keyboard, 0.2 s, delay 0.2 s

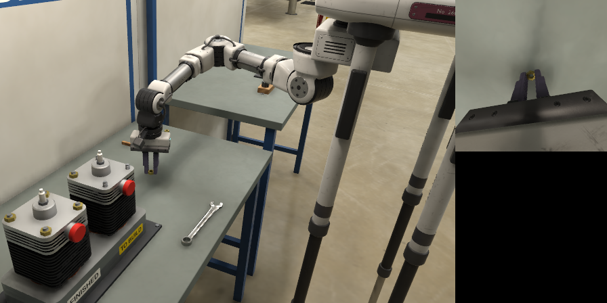R -185 631 1009, 0 100 0, -100 0 -2, 16. Base. Camera 695, 4 48 88, 100 -8 0

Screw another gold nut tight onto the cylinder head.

> a2 r32 s31 q20 x16
